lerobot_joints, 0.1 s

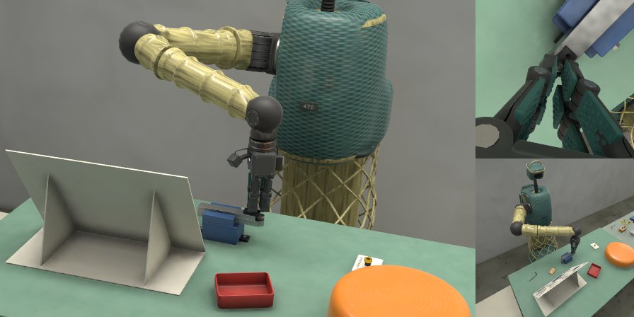R joints 104 24 76 93 103 81 130, 766 21 104, 0 0 -100, -89 -46 0, 9. Torso joints 621. Camera 2304 463 902, -87 -28 -39, -33 94 4
{"j1.pos": 104.4, "j2.pos": 24.0, "j3.pos": 75.7, "j4.pos": 93.3, "j5.pos": 102.9, "j6.pos": 81.4, "j7.pos": 129.6, "grip.pos": 8, "t1.pos": 620.6}

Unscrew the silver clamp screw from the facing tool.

{"j1.pos": 104.3, "j2.pos": 24.1, "j3.pos": 75.7, "j4.pos": 93.4, "j5.pos": 102.8, "j6.pos": 81.4, "j7.pos": 127.6, "grip.pos": 0, "t1.pos": 620.7}
